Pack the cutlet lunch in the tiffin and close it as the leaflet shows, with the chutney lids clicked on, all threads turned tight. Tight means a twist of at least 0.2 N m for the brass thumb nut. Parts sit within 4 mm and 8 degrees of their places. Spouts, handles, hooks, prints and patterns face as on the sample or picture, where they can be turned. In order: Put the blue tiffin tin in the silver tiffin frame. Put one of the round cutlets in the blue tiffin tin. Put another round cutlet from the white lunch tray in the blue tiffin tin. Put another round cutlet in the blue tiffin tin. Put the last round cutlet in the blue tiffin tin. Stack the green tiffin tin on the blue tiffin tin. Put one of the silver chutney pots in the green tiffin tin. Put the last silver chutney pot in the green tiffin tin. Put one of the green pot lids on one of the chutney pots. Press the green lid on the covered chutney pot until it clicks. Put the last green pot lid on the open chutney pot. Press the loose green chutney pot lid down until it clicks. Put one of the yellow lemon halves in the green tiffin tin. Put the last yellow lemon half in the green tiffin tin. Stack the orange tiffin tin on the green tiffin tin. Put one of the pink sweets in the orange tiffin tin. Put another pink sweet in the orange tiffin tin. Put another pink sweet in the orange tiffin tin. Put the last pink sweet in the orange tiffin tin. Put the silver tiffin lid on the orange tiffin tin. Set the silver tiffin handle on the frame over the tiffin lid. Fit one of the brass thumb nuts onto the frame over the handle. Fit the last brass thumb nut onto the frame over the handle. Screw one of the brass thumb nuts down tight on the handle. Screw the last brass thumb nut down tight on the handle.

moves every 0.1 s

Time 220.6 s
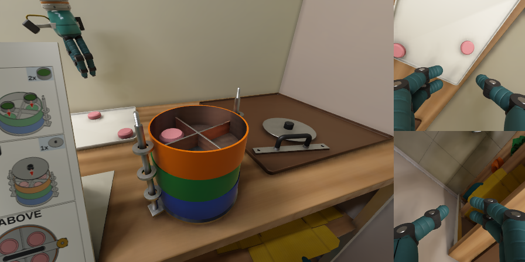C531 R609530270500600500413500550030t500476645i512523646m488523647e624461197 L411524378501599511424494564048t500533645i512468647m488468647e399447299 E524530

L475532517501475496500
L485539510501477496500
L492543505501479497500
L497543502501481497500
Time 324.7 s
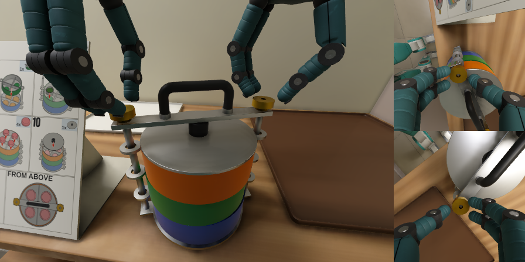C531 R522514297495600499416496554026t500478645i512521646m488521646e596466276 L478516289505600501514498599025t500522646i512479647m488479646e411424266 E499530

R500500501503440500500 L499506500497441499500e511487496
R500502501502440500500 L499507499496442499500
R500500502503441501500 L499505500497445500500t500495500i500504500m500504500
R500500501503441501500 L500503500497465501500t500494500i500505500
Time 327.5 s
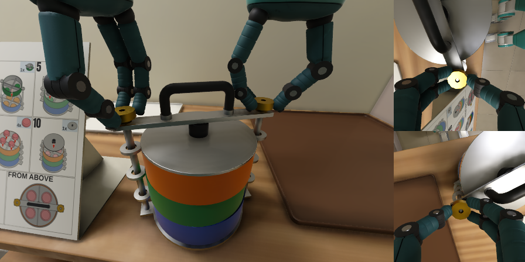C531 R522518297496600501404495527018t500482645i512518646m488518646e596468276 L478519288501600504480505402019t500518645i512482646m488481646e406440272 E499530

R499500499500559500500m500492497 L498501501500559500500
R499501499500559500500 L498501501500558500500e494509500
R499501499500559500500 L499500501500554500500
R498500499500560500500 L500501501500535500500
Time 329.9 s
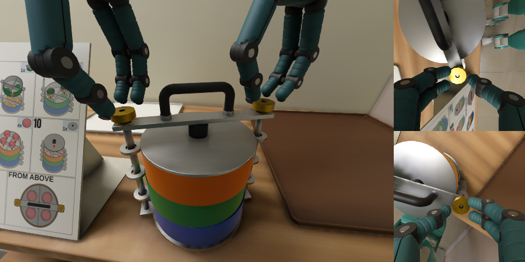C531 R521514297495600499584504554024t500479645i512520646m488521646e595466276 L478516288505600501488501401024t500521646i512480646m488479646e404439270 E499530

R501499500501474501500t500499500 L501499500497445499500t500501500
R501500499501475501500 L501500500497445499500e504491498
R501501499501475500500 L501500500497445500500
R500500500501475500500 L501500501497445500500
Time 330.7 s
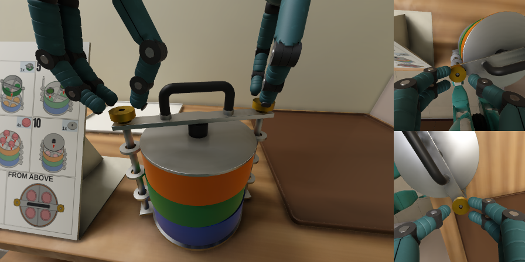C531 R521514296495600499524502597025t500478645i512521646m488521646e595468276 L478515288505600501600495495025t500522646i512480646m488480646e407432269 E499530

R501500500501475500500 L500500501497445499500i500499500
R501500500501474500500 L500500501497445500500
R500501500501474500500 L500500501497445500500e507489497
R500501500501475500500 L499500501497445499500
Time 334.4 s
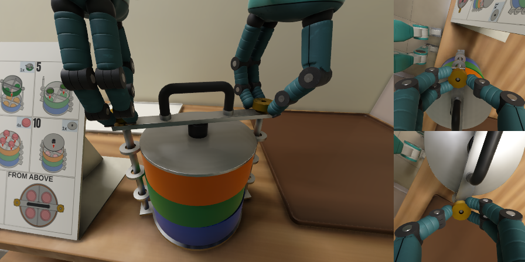C531 R521518296498600504451495587017t500483645i512516646m488518646e595470276 L478519289501600495486505599017t500517645i512482646m488485645e416425269 E499530

L499500499i500516494m500512495
hold
hold
L499501499500507500500
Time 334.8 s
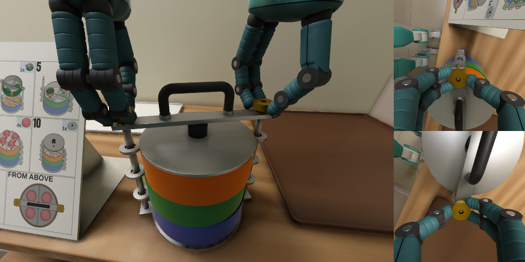C531 R521518296498600504456496590017t500483645i512516646m488518646e595470276 L478519289500600495495505600017t500517645i512482646m488485645e415426269 E499530

L500501499500514500500
L500500499500517500500
L500500499500516500500
L499501499500510500500e501499500
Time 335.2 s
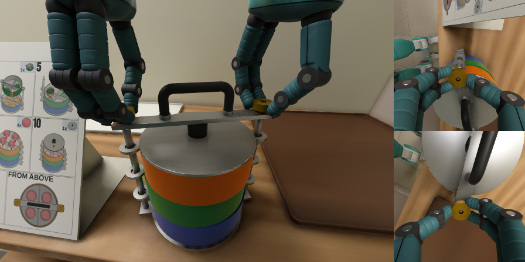C531 R521518296498600504456496589017t500483645i512516646m488518646e595470276 L478519289500600496516504599016t500517645i512482646m488486645e415427270 E499530

hold
hold
L499500499m500510497
R500500500500500500500 L500500500500500500500
hold
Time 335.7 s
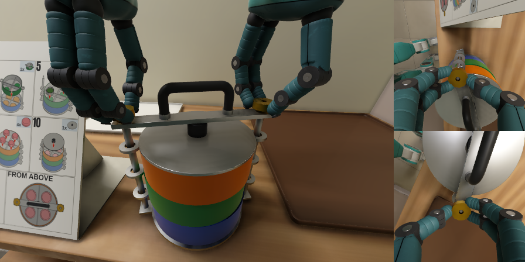C531 R521518296498600504455496589017t500483645i512516646m488518646e595470277 L478519289500600496518504598016t500517645i512482646m488486645e415426269 E499530

hold
hold
R500500500500500500500 L500500500500500500500
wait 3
Rt500519492m500485495 Lt500482492
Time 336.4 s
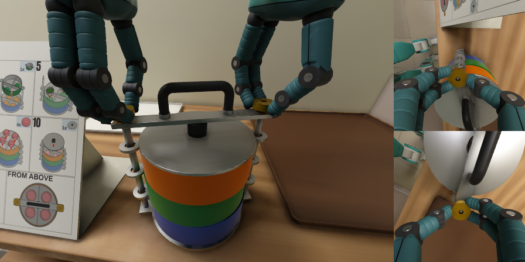C531 R521518296498600504455496589018t500482645i512517646m488518646e595470277 L478519290500600496518504598017t500518645i512481646m488485646e415426269 E499530

Rt500509497i500493498m500493498 Lt500491497i500508498m500505499
Rt500499500i500501500m500501500 Lt500501500i500500501m500499500
Rt500498500i500502500m500502500 Lt500502500i500498500m500498500
Rt500498500i500503500m500503500 Lt500502500i500497500m500497500
Rt500497500i500504500m500503500 Lt500502500m500497500
Li500498500
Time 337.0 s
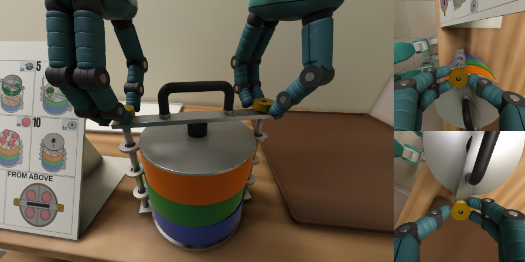C531 R521518296498600504455496589025t500479645i512520646m488521646e595470277 L478519289500600496518504598023t500521645i512479647m488482646e415426269 E499530

Rm500501500 Lm500498500
Rt500499500 Lm500498500
R500499501499500501500t500499500i500501500 L500499499501500499500t500501500m500497500
R501498502498501502500t500499500i500501500m500501500 L499498498503501497500t500502500m500497501
R501492502497501501500t500499500 L499492498
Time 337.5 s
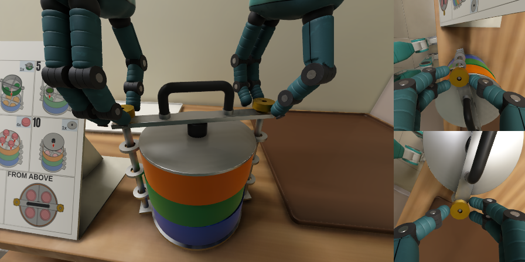C531 R521517296497600502456496590028t500477646i512522646m488522646e595470276 L478519289502600498519502598027t500523645i512478647m488479646e414426268 E499530

R501485501t500499500 L499483499
R503478501500500500500 L497476499500500499500m500499500
R507474502 L494472497
R515472503 L487469493
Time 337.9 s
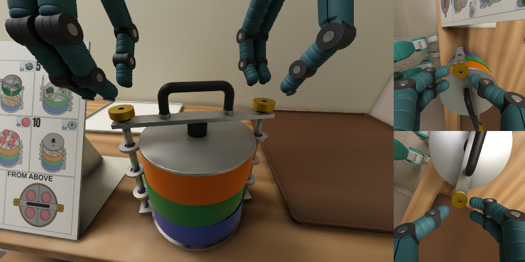C531 R523509297496600501456497590029t500476646i512522646m488523646e596466276 L476509288503600499519500598028t500524645i512478647m488478647e410422264 E499530

R526474505 L478468488i500499500
R534478507 L471469485
R539481508e527482480 L467470484
R534486507e524480480 L471476485
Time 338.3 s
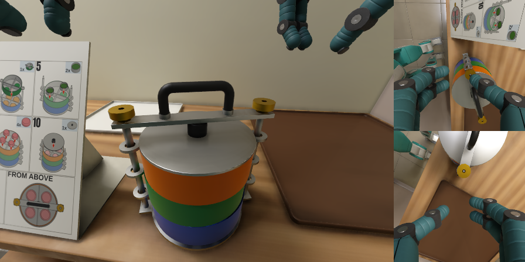C531 R537499299496600501456497590029t500476646i512522646m488523646e605459270 L465496283503600499519500598029t500524645i512477647m488478647e397419253 E499530

R525490505 L478483489
R514495503 L488491494
L495497498
hold
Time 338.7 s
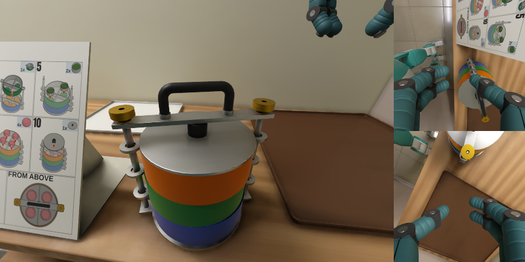C531 R544496301496600501456497590029t500476646i512522646m488523646e610456265 L459491280503600499519500598029t500524645i512477647m488478647e391419247 E499530

hold
hold
hold
hold
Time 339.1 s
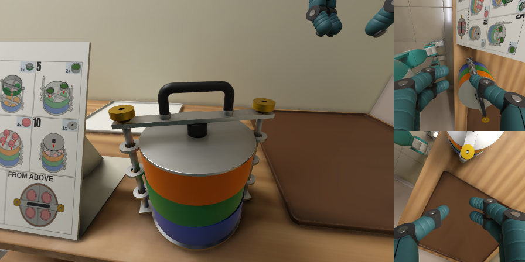C531 R544496301496600501456497590029t500476646i512522646m488523646e610456266 L459491279503600499519501598029t500524645i512477647m488478647e391419247 E499530

hold
hold
hold
hold
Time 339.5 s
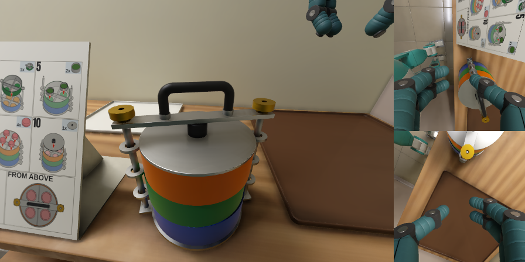C531 R544496301496600501456497590029t500476646i512522646m488523646e610456266 L459491280503600499519501598029t500524645i512477647m488478647e391419247 E499530

done
